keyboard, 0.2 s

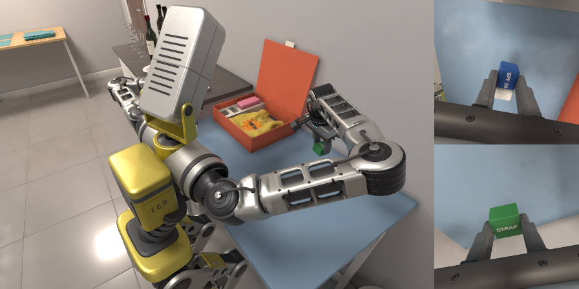R 336 529 625, 25 96 10, -36 0 93, 39. L -144 621 928, 1 100 0, 92 -1 40, 27. Base. Camera 687, -3 63 78, 100 4 0

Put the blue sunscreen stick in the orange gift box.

R> x4 L> d6 r18 w5 x5
